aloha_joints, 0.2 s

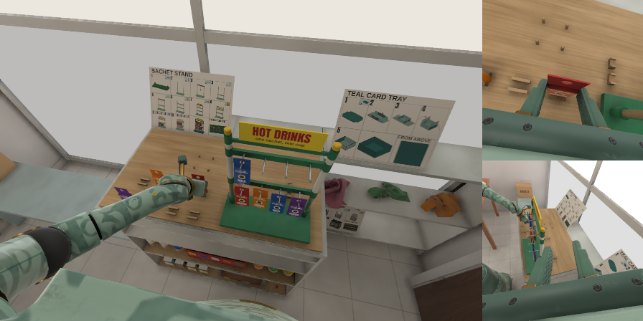R joints 43 73 -20 86 -75 92 69, 460 -383 584, 38 84 -40, 90 -22 39, 31. L joints 20 33 -48 79 20 -48 63, 503 266 102, 64 0 -77, 0 -100 0, 47. Torso joints 600. Base. Head 12 50. Camera 90 16 774, 63 13 -77, 21 -98 0
[0.350, 0.576, -0.837, 1.377, 0.351, -0.838, 1.093, 0.43, 0.744, 1.277, -0.347, 1.499, -1.303, 1.603, 1.206, 0.29, 0.600, 0.000, 0.000, 0.000, 0.209, 0.871]

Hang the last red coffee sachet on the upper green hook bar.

[0.336, 0.607, -0.823, 1.525, 0.436, -0.982, 1.110, 0.38, 0.745, 1.277, -0.347, 1.497, -1.303, 1.604, 1.205, 0.29, 0.600, 0.000, 0.000, 0.000, 0.208, 0.871]
